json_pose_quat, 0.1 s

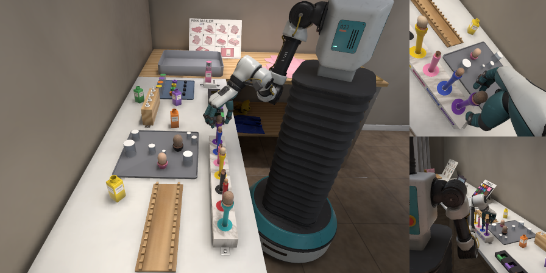R 436 -328 131, 2 0 -100, 79 -61 1, 47, tips 15 16 124, 24 78 126, 6 78 125, -10 40 63, -21 39 58. Base. Camera 1169 5 620, -72 -39 -57, -49 87 3
{"arm": {"position": [0.436, -0.328, 0.131], "rotation": [0.004, 0.897, 0.442, 0.008], "gripper": 0.047, "thumb": [0.015, 0.016, 0.124], "index": [0.024, 0.078, 0.126], "middle": [0.006, 0.078, 0.125], "ring": [-0.010, 0.040, 0.063], "little": [-0.021, 0.039, 0.058]}, "base": [0.000, 0.000, 0.000]}

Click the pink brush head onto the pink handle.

{"arm": {"position": [0.437, -0.328, 0.150], "thumb": [0.015, 0.015, 0.124], "ring": [-0.010, 0.040, 0.065], "little": [-0.021, 0.039, 0.060]}}
